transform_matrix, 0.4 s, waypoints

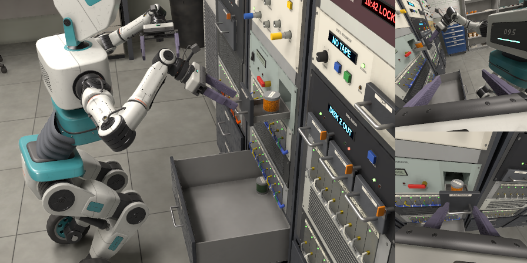R 439 -481 671, 74 -38 -56, -46 -89 0, 74. L 410 61 632, -33 -86 -38, -93 37 -2, 128. Camera -289 -1766 1471, 36 77 -53, 90 -44 -4
right matrix: 0.499 -0.459 0.735 0.439 -0.256 -0.889 -0.381 -0.481 0.828 0.002 -0.561 0.671; gripper: 0.074
left matrix: -0.156 -0.930 -0.332 0.410 -0.348 0.366 -0.863 0.061 0.924 -0.019 -0.381 0.632; gripper: 0.128

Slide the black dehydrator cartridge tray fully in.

right matrix: 0.499 -0.459 0.735 0.443 -0.256 -0.889 -0.381 -0.484 0.828 0.002 -0.561 0.670
left matrix: -0.156 -0.930 -0.332 0.410 -0.348 0.366 -0.863 0.061 0.924 -0.019 -0.381 0.633
